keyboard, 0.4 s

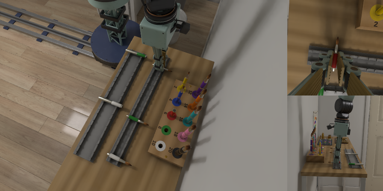R 64 586 389, 8 100 -4, -41 -1 -91, 11. Camera 1427, -1 92 39, 100 1 0

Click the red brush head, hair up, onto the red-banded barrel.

> a2 r11 s4 l2 x11
